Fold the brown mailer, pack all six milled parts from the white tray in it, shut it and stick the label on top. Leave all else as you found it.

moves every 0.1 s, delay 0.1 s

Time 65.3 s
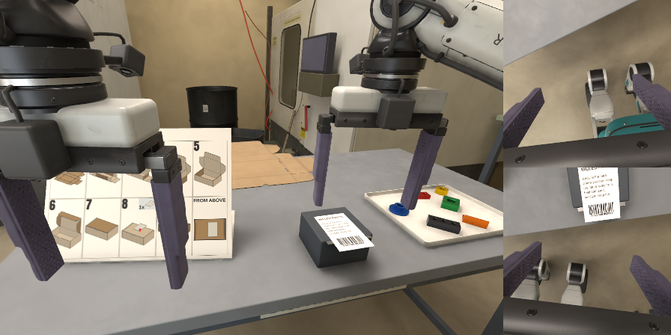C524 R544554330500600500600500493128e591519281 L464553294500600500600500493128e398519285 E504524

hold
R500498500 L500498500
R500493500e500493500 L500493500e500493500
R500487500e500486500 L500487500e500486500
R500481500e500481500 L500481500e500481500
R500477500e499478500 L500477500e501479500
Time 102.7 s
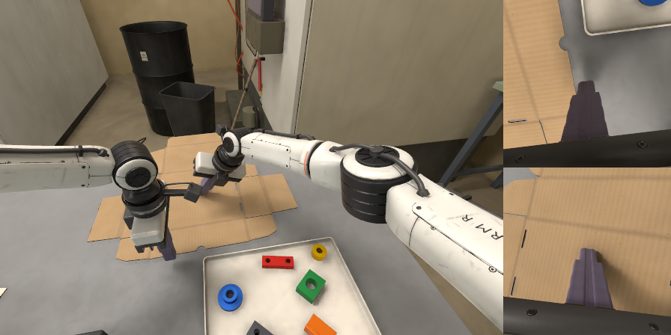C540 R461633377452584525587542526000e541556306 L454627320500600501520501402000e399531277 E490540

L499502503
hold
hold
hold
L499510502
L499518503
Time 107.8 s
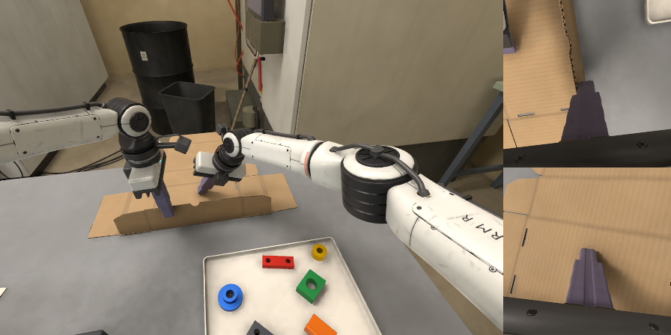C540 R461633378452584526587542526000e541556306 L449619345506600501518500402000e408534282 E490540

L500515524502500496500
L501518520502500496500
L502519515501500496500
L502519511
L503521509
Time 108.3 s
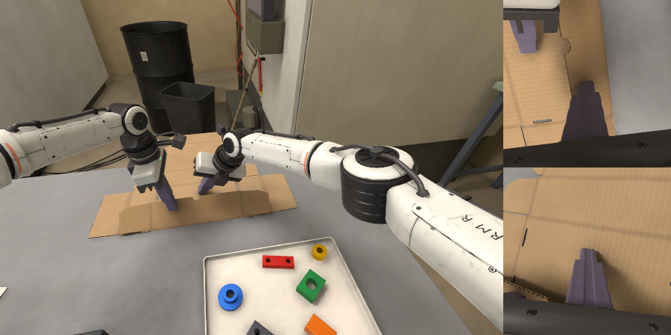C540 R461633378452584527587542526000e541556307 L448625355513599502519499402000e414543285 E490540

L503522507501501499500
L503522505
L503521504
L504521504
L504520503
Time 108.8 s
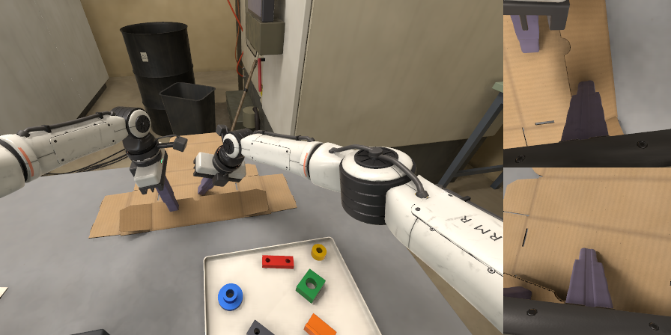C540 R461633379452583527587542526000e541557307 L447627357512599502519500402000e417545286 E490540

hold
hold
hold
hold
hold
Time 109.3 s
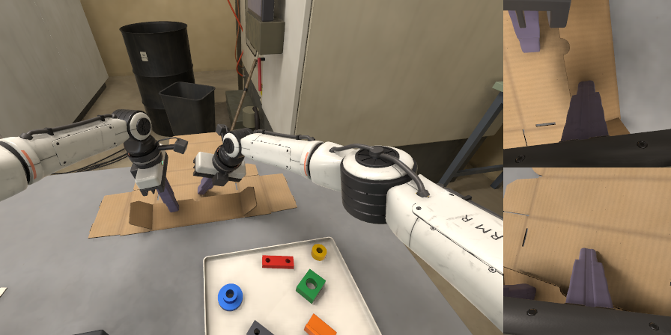C540 R461633378452583526587542526000e541556306 L447629357512599503519501402000e417546286 E490540

hold
L505509499e500501499
L503497496e494493499
L502484494e488485496
L500474493
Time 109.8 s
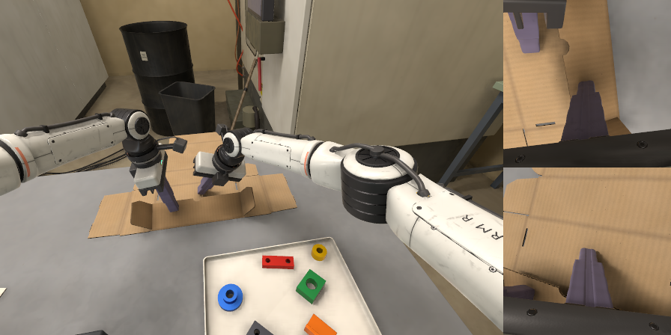C540 R461632378452584526587542526000e541556306 L447627356512599503518501402000e416544285 E490540

L498469494
L496468495
L496470495
L498481497
hold
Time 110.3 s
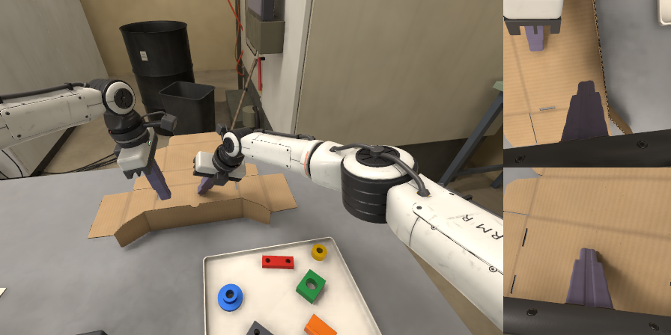C540 R461633378452584526587542526000e541556306 L446611352513599503518501402000e409534282 E490540

hold
hold
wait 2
L499502500
L500502500
hold
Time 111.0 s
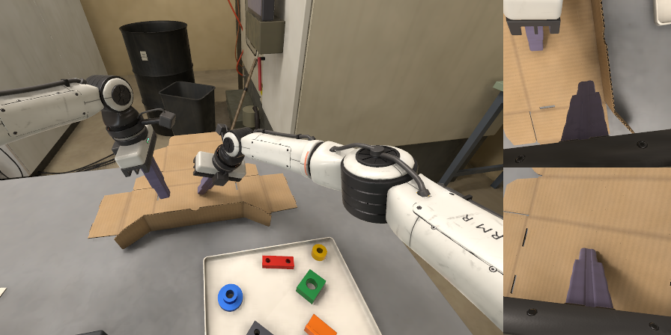C540 R461633378452584526587542526000e541556306 L446611352513599503518500402000e408534282 E490540

hold
hold
R504502495 L500503505500492499500
R507490496 L500505510501482498500
R510473499 L502506514501474496500e502502502
R512459501 L503506517501468495500e503502501
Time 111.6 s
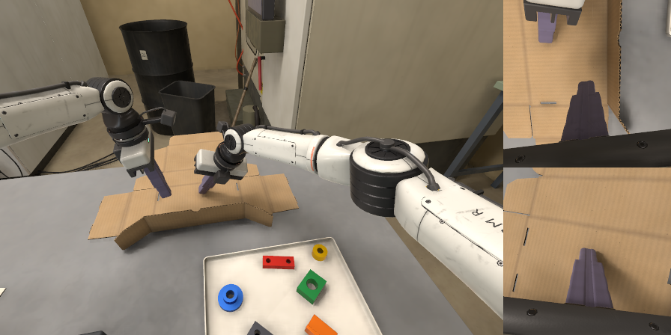C540 R463629376453585525587542525000e544554307 L447612354515599506535500406000e409534281 E490540

R515456497499500499500 L502506519500465494500e505503502
R519459492497499498500e526469504 L502508520500463492500
R524467484495499497500e528471502 L502508521500463491500
R529477475493499496500e532477500 L503508520499463491500
R532488467491499495500e533482498 L503508520498463490500
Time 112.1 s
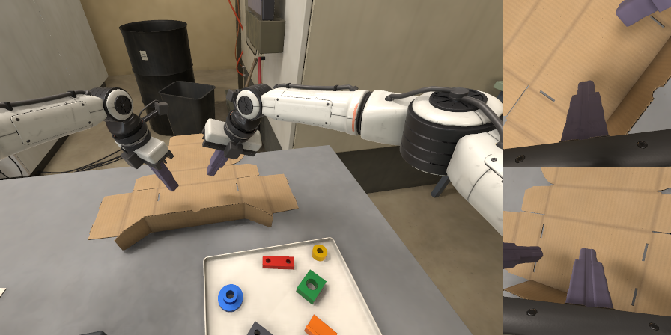C540 R473609372455587521589540524000e558539310 L448616365521596517585491449000e411537283 E490540

R534496463490499495500e530486498 L503510520499464489500
R534500461489498494500 L502513520499465488500
R534502460489498494500 L502518518498468488500
R533504462490499494500 L502524512498479492500
R531510465491499494500 L500529506500490497500
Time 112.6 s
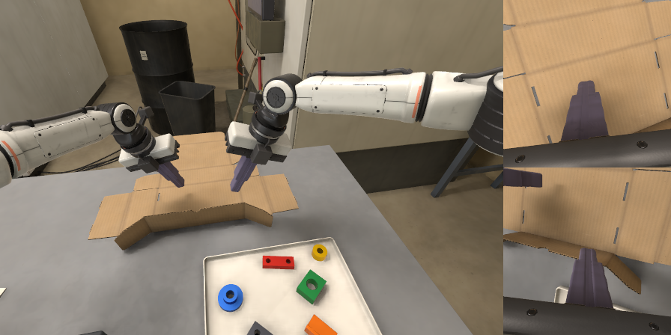C540 R491606352464593505592535519000e576531308 L449623375526593528595471509000e415543284 E490540

R524521472492499495500e515503496 L500526502
R517531480494499497500e507508499 L499520501
R509534489496499498500 L500517500500500500500
R504530497498499500500 L501516500
R507518506498500507500 L500515499
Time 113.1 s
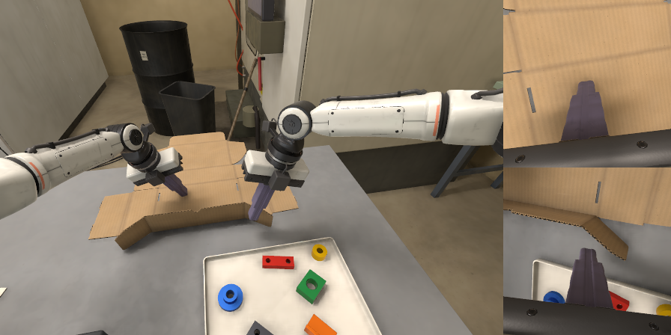C540 R501619341469595495593531518000e583534307 L449633376526592530594469514000e419551285 E490540

R514508516497500513500 L500515499
R520509527497500517500
R519516535497500519500
R511519536499501514500
R500518532501501507500
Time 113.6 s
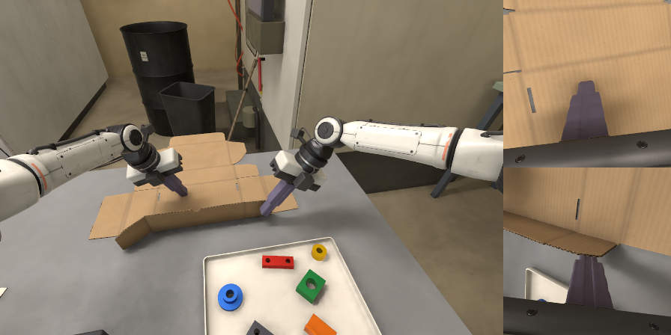C540 R509626353445583490582555515000e591548304 L449633376526592530594469514000e419552286 E490540

R487515527502501502500
R480514522503501499500
R475510518503501499500
R473506515503501499500e472500507 L501515499
R471502516502501498500
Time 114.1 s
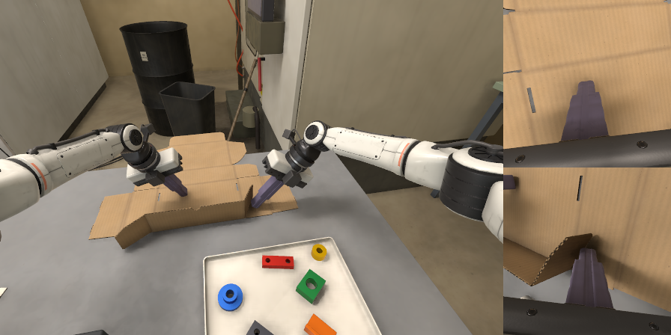C540 R500632364443582494580557517000e577556307 L449633376526592530594469514000e419552286 E490540

R468501515501500497500
R471501505499500496500
R476501493499500496500
R482502485498500496500
R487502483498500496500
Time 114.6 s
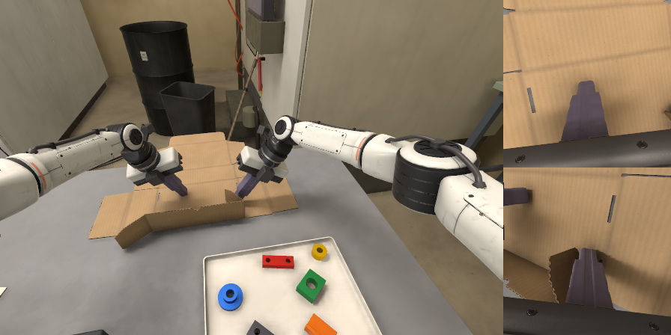C540 R486632365448585494584552517000e561555309 L449633376526592530594469514000e419551286 E490540

R490501484498500497500
R494499487499499497500
R498488495498499497500
R503475505498499495500e491481503
R505464510497499493500e483474502
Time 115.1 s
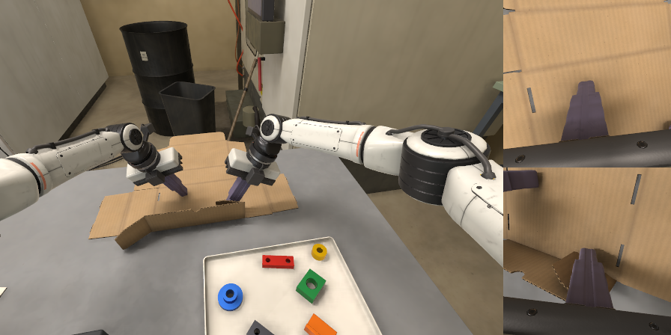C540 R483628359454588491587547516000e562551310 L449633376526592530594469514000e419551285 E490540

R505458512497499493500e477475502
R505462512497499493500e476478498
R504470509498499494500e476484499
R502484506
R501496503499500499500
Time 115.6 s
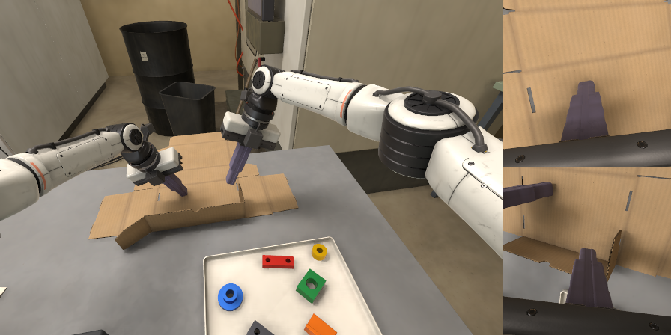C540 R486608364464593487591537516000e551540310 L449633376526592530594469514000e419552286 E490540

hold
hold
hold
hold
R499503503
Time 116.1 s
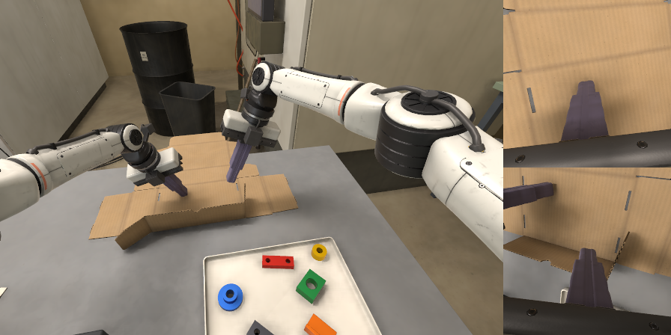C540 R486608364465593487592537516000e549539310 L449633376526592530594469514000e419552286 E490540

R499504504
hold
hold
hold
R514503505504501496540
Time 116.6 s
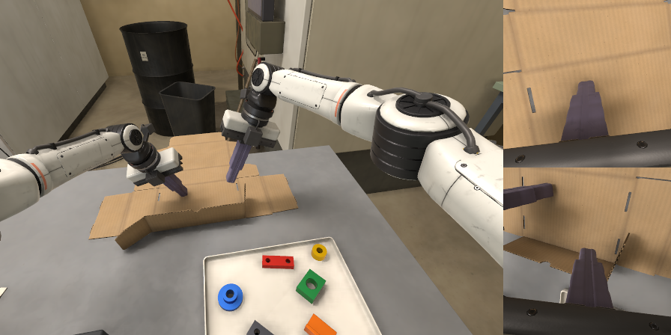C540 R486608364465593487591537516000e548540310 L449633376526592530594469514000e419552286 E490540

R529503506509501491540 L501515498
R544502507513502487540 L504515490
R552504509515502484540e543472497 L507515481e478493494
R554510515517502485540e535477495 L511515472e476490492
R550517523518502487527e526488495 L512516467e480491493
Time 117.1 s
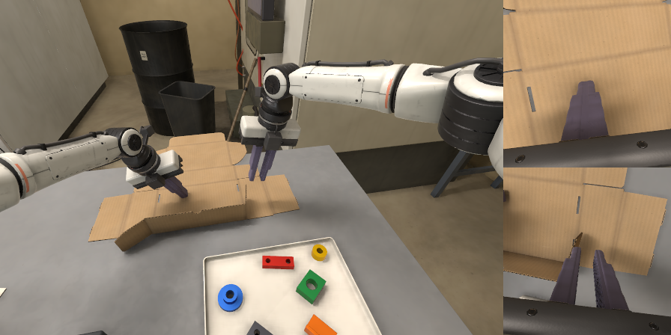C540 R506610367485598509597513519030e566531309 L450633373525591532594469514000e414549284 E490540

R538527533516501493500e516505498 L512516467
R524533539513500498500e505517501 L511516467
R516533537511500500500e498521503 L511516466
R510526529509500501500e496518503 L511516466
R505515517 L510516466
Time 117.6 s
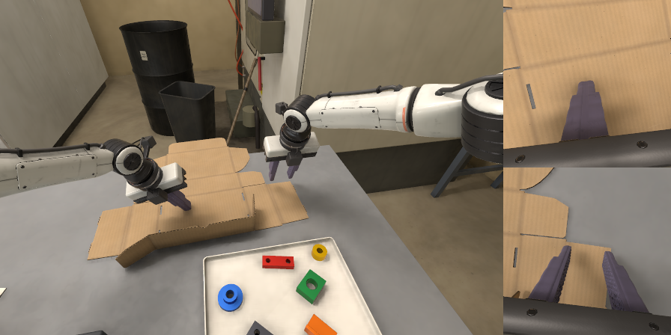C540 R522624385493594534598500518046e573533309 L455633361525591532594469514000e405541280 E490540

L509516470
L506516478
hold
hold
L501516491
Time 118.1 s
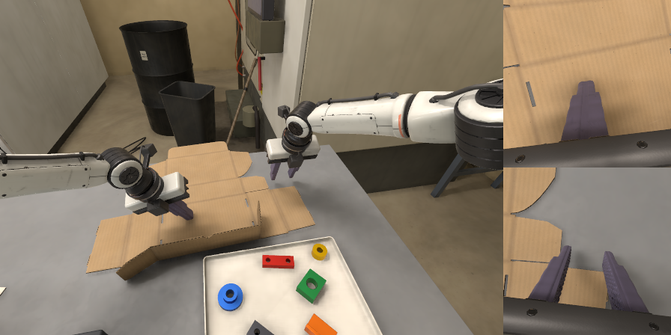C540 R523626387493593537598500518046e572536309 L458632354526591532594469514000e401537278 E490540

R499501501
hold
L501509491497501500540
L501496491497501501540
L491485495496500503540
L474477502495499505540e497484497
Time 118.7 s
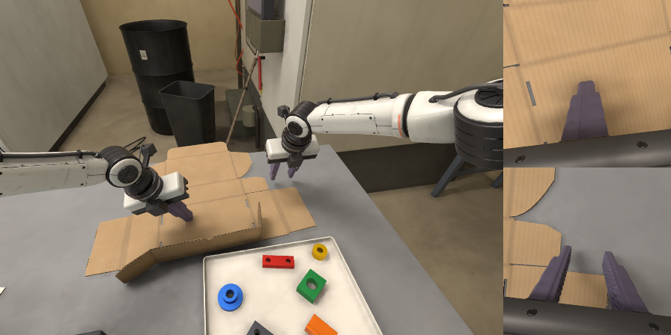C540 R523626387493593537598500518046e572535309 L458631351525592530594470514000e400536277 E490540

L457481505494498507540
L447491506493497510540
L442499506492497511540
L442499507492497512531e508500505
L442500509495497511500
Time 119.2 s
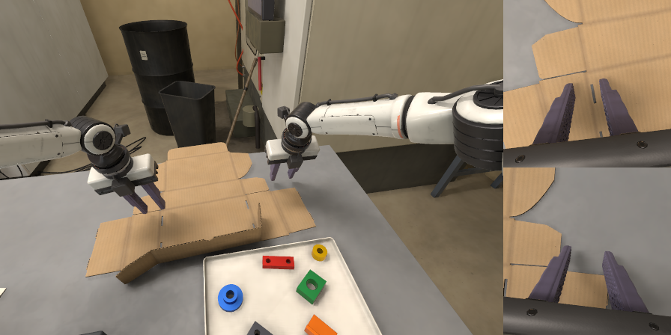C540 R523626387493593537598500518046e572536309 L432625354509598519597487521045e399533276 E490540

L444501513499498510500
L450505514503498508500
L460505515507499505500
L473504511507500503500
L488502506
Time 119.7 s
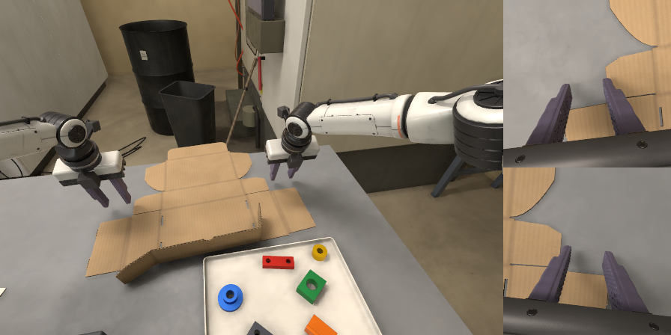C540 R523626387493593537598500518046e572536309 L406626361495597522597500524046e399536276 E490540

hold
hold
hold
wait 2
R500499499 L501499499
R500498498
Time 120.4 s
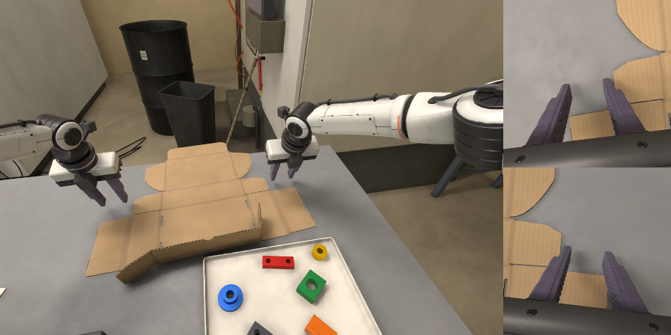C540 R523626387493593537598500518046e572536309 L404627362494597524597500524046e398537275 E490540

hold
hold
hold
R499505502500498500500 L500505498e501497500
R498510505500497500500 L501510497e501501501
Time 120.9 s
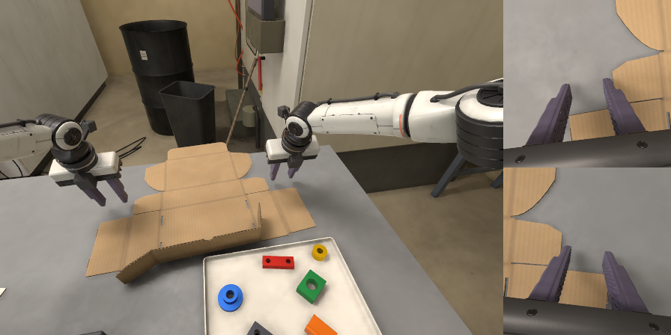C540 R523626387493593537598500519046e573535309 L405627361494597524597500524046e398536275 E490540

R497514506500496500500 L503513498
R497514505500496500500 L503515498
R497512502 L503512499
R496509500 L504509500
R493505499 L507505502
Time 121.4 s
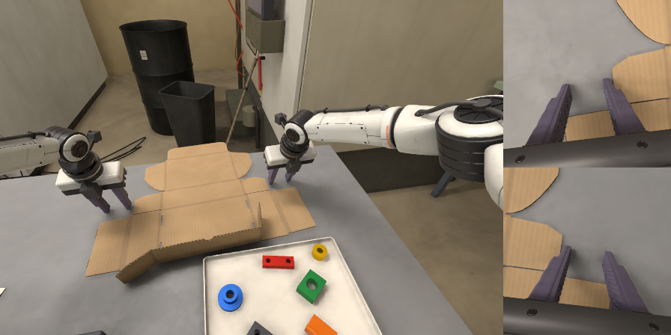C540 R522632389491593536597500524046e570541309 L406633360494597523597500524046e398538276 E490540

R491502498 L509501502
R493499498 L506499501
R493497498 L506497502
R493492498 L507492502
R492488498 L508487502
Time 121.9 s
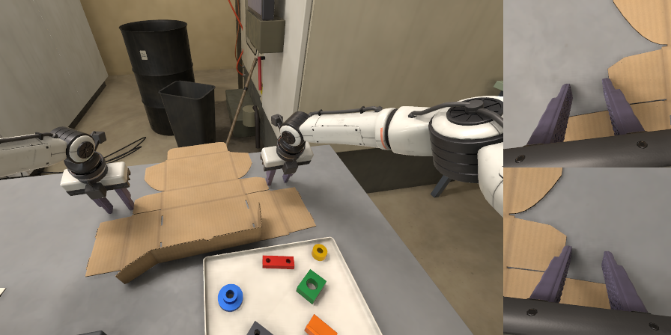C540 R520632389492593536597499524044e568541309 L407633361493597523597501524044e400539277 E490540

R491485498 L509484502
R489484497 L511484502
R488484496 L512484503
R487485496 L514485503e504489502
R483487495 L517487504
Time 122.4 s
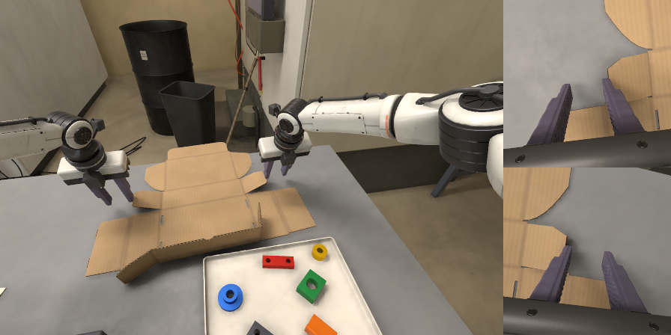C540 R518624388492593537597499524045e569537309 L410624361493597523597501524044e399534276 E490540

R480490494 L520490505
R475494493 L525494506
R470499492e482497501 L530498507
R467505492e477500501 L533505508
R472502494e481502500 L528503508
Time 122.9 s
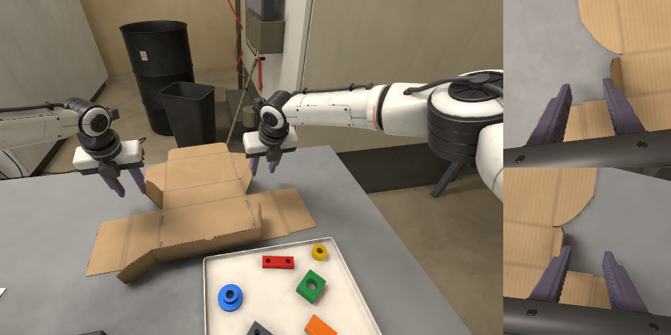C540 R507620385491593536597500524046e564534309 L421620364494597523597500524046e404531279 E490540

R473504492e480504500 L528503506
R474508493e480506499 L526508506
R475513494e480508498 L524514506
R478516495 L522517506
R482518496 L518518505
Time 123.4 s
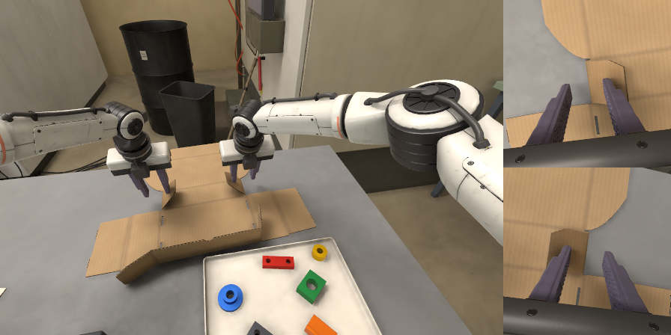C540 R492624382491593536597500524046e552537309 L435625367494597523597500524046e414535284 E490540

R486518496 L514518504
R491515498 L509515502
R496510499 L504510501
R499505500
R500500500 L500500501
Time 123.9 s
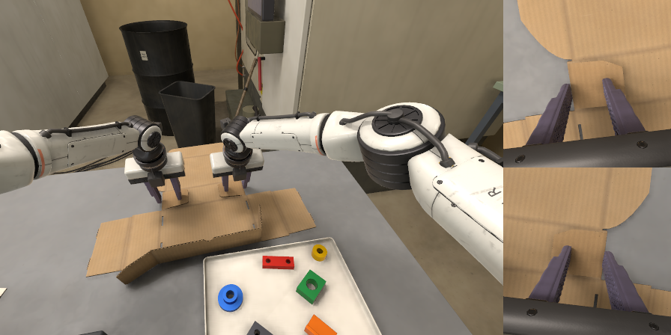C540 R487631381491593536597500524046e545543309 L440632369494597524597500524045e421541286 E490540

R504487501 L497487500
R509471502 L492471498
R514460504e518473502 L486460496e484472493
R516462504e518474501 L483461495e484474492
R515473504 L485473496e487482493
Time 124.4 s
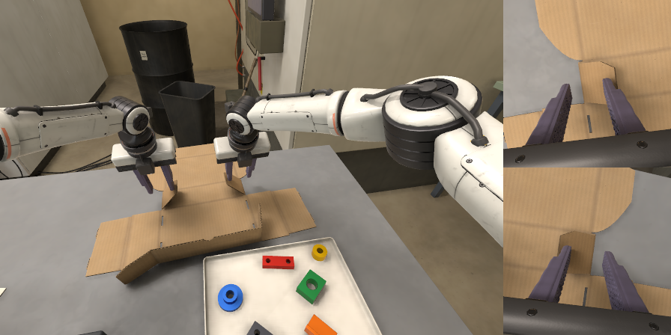C540 R491618382491593537597500524046e551535309 L436619368494597524597500524046e416533284 E490540

R511485502 L489488499
R506495501 L493508509
L495522518
L499524514
L500517506
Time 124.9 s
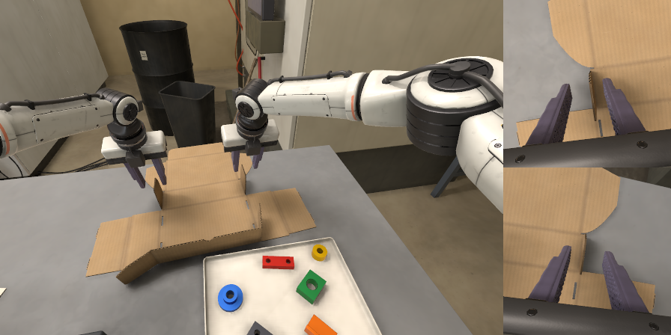C540 R495613382491593536597500524046e555531309 L431620371494597523597500524046e417534284 E490540

L501508501
hold
hold
hold
R493500489498499504460
R485499476495498509460
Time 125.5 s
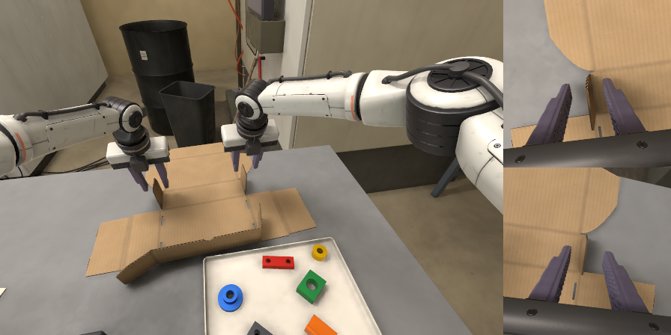C540 R495613382491593536597500524046e555531309 L431623372494597523597500524046e419538285 E490540

R479497465492497514460
R474497456489496517500
R470500451488496519462e527507499
R468505452489496518500e521512499
R468521465492497513500e504520501
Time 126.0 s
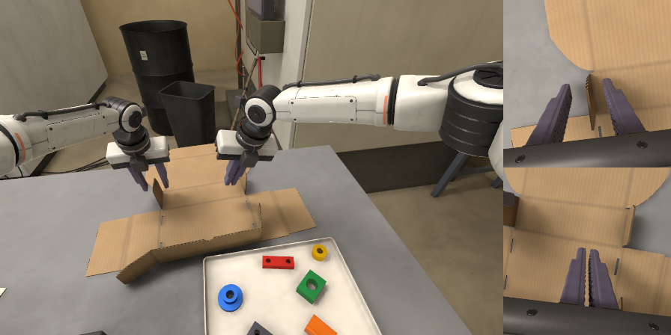C540 R483612363465591521592529527002e568531309 L431623372494597524597500524046e419538285 E490540

R470537479495498507500
R475540489
R482533494
R491524497
R497519499
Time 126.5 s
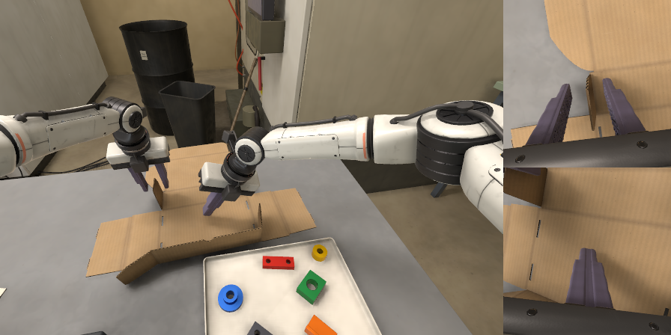C540 R469628352454588512587542527000e563544310 L431623372494597524597500524046e419538285 E490540

R500517501
R500516500
R500514499
hold
hold
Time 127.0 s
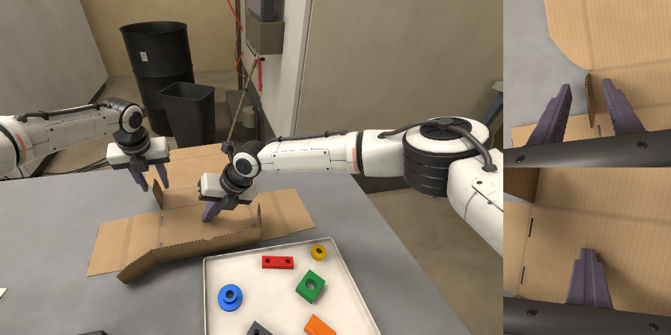C540 R468633352453587513586543527000e561548310 L431623372494597524597500524046e418538286 E490540

hold
L499501501500500500495
hold
L499501502
L500501502500500500495
hold
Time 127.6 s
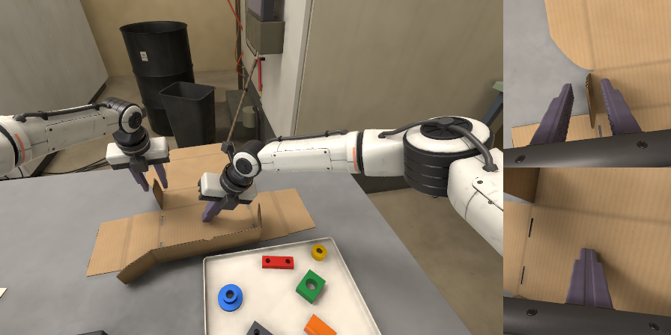C540 R468633352453587513586543527000e561548310 L431623372494597524597500524041e418538286 E490540

L499502501499499500495
hold
L500502501500500499495
hold
L499501502500500500495
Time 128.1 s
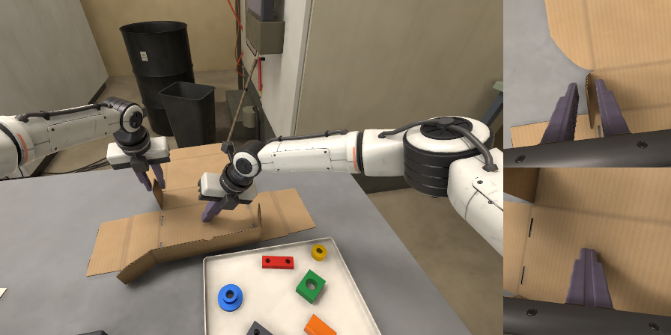C540 R468633352453587513586543527000e561548310 L431623372494597524597500524026e418538286 E490540

hold
L500502501499500500495
hold
L499501501500500500495
hold
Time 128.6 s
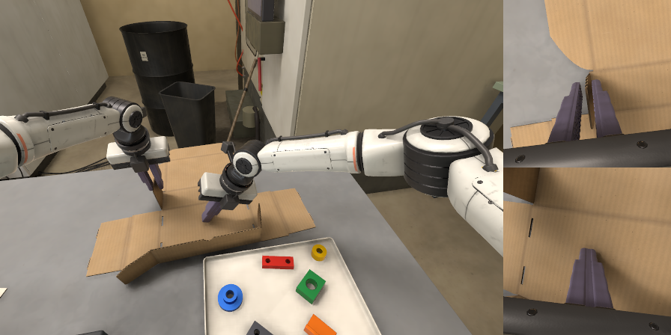C540 R468633352453587513586543527000e561548310 L431623372494597523597500524016e419539286 E490540

L499501501500500500497
hold
L499502501500500500497
hold
L496502501
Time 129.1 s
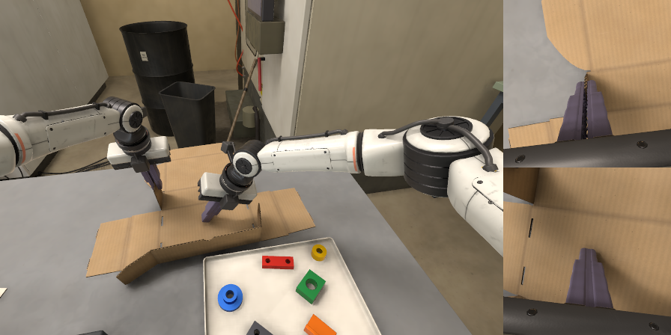C540 R468633352453587513586543527000e561548310 L432622372495597524597499524003e418538286 E490540

hold
L498501501
L500500500499500501505
L502497496
L503493491
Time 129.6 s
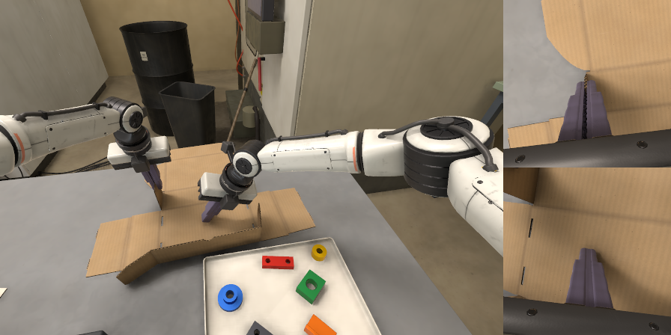C540 R468633352453587513586543527000e561548310 L432622372495597524597499524002e418538286 E490540

L503491485
L504491481
L506492478e485478490
Re496503500 L508493476
L509498474
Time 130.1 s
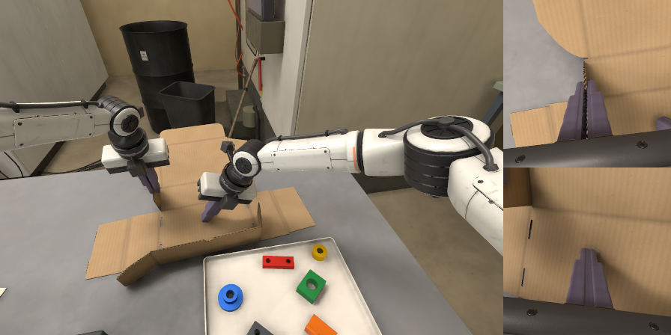C540 R468633352453587513586543527000e562547310 L434618364493597525597500525003e411529282 E490540

L509502474499502499500e483492490
L509506473e482500491
L509510474
L508514478497501499505
L508517480
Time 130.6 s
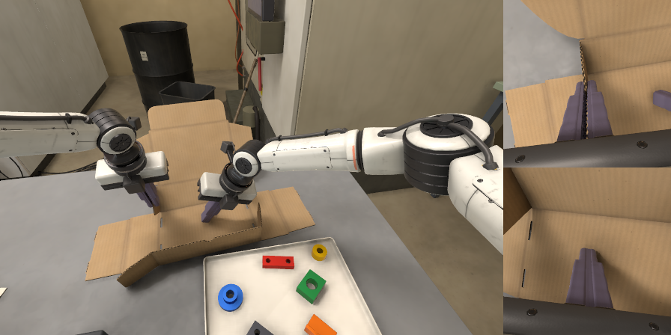C540 R468633352453587513586543527000e561547310 L437619352493596527597499525003e403525278 E490540

L507518483498502500500
L505517487e495510499
L504517492e496513500
L503517496e498513501
L502518499e499514502
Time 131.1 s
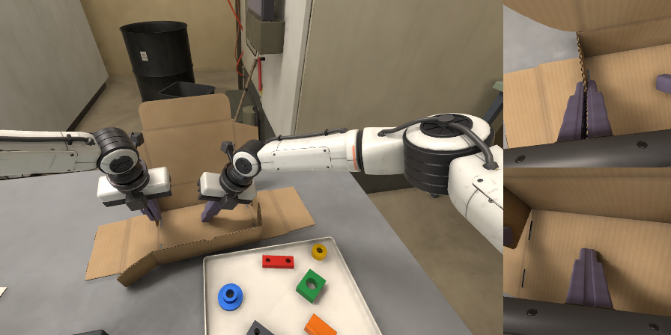C540 R468633352452587513586543527000e561547310 L439624346493596527597500525003e400527277 E490540

L501519501e501513503
L501520503e503509503
L501521503
L500520503
R502514500 L500519503
